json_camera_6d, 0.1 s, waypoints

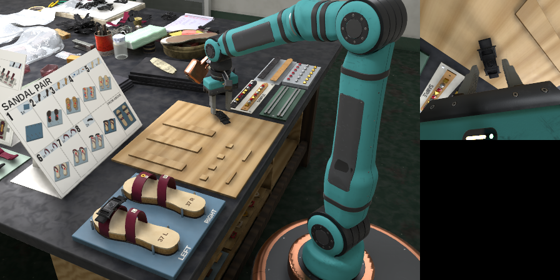R 37 -110 1531, 1 83 56, -88 27 -39, 48. Camera 805, -1 -83 -55
{"arm": {"position": [0.037, -0.110, 1.531], "rotation": [0.477, 0.484, -0.733, -0.879, 0.274, -0.391], "gripper": 0.048}}

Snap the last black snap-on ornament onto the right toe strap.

{"arm": {"position": [0.037, -0.095, 1.541], "rotation": [0.482, 0.476, -0.735, -0.876, 0.277, -0.395], "gripper": 0.048}}
